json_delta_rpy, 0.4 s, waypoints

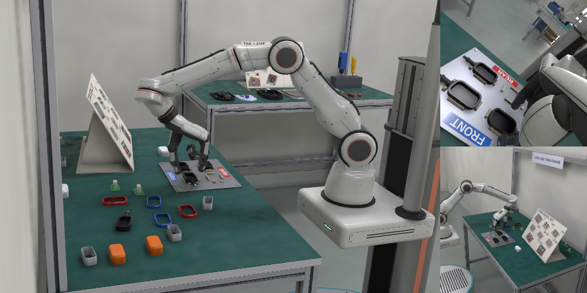R 525 -220 853, -1 3 -100, -100 -5 1, 36, tips 21 27 176, 21 106 178, 9 62 102, -14 57 89, -31 57 80. Base. Camera 966 1349 1459, -31 -90 -31, -95 31 4

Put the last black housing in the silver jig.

{"arm": {"position": {"x": 43.7, "y": 42.9, "z": 13.1}, "rotation": {"roll": -0.5, "pitch": 0.3, "yaw": 28.1}, "grip": 0.25, "thumb": {"thumb_x": -0.1, "thumb_y": 1.0, "thumb_z": 0.0}, "index": {"index_x": 0.0, "index_y": -1.2, "index_z": 0.0}, "middle": {"middle_x": -0.3, "middle_y": -0.1, "middle_z": 2.8}, "ring": {"ring_x": 0.0, "ring_y": 0.4, "ring_z": 4.6}, "little": {"little_x": 0.6, "little_y": -1.0, "little_z": 3.7}}, "base": {"forward": -0.3, "left": 0.1, "turn_left": 0.0}}
